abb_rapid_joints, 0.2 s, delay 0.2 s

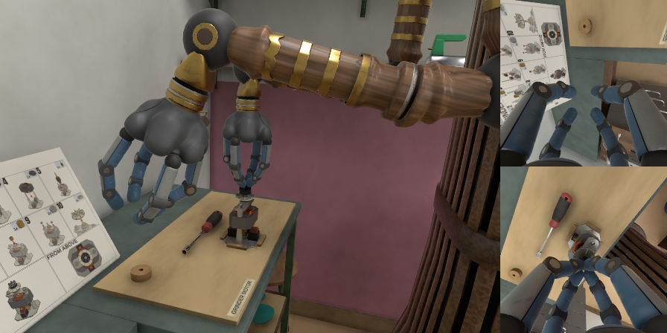R joints -60 -5 30 103 2 -98 -136, 455 -38 184, 0 0 -100, -98 22 0, 6, tips 0 -13 179, 13 0 179, 0 13 179, -13 0 179. L joints -2 -16 12 118 1 -78 36, 521 343 248, 41 10 -91, -64 -68 -36, 43, tips 0 31 179, 31 0 179, 0 -31 179, -31 0 179. Torso joints 777. Base. Camera 199 815 471, 26 -93 -27, -96 -29 4
T_ROB_R: MoveAbsJ [-60.4,-4.9,29.6,102.9,2.3,-98.5,-136.1], vmax, fine, tool0;
T_ROB_R: g_MoveTo 6.5;
T_ROB_R: Set_thumb [0.0,-12.9,179.0];
T_ROB_R: Set_index [13.3,0.2,179.0];
T_ROB_R: Set_middle [0.1,13.2,178.8];
T_ROB_R: Set_ring [-13.4,0.2,179.1];
T_ROB_L: MoveAbsJ [-2.3,-15.9,11.8,118.5,1.0,-78.1,35.7], vmax, fine, tool0;
T_ROB_L: g_MoveTo 42.5;
T_ROB_L: Set_thumb [0.0,31.2,178.6];
T_ROB_L: Set_index [30.6,-0.2,178.7];
T_ROB_L: Set_middle [-0.2,-30.9,179.0];
T_ROB_L: Set_ring [-31.0,-0.1,178.8];
Set_torso [777.4];
Set_base [0.0,0.0,0.0];

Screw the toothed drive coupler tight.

T_ROB_R: MoveAbsJ [-60.2,-4.7,29.4,100.0,2.3,-95.9,-136.4], vmax, fine, tool0;
T_ROB_R: g_MoveTo 5.7;
T_ROB_R: Set_thumb [0.0,-12.9,179.3];
T_ROB_R: Set_index [12.3,-0.3,179.4];
T_ROB_R: Set_middle [-0.4,13.2,179.2];
T_ROB_R: Set_ring [-12.8,-0.3,179.2];
T_ROB_L: MoveAbsJ [-2.3,-15.7,11.7,118.2,0.9,-78.2,35.7], vmax, fine, tool0;
T_ROB_L: g_MoveTo 42.8;
T_ROB_L: Set_thumb [0.0,31.5,178.8];
T_ROB_L: Set_index [30.5,-0.2,178.7];
T_ROB_L: Set_middle [-0.2,-31.2,179.1];
T_ROB_L: Set_ring [-31.1,-0.1,178.6];
Set_base [0.2,0.0,0.0];
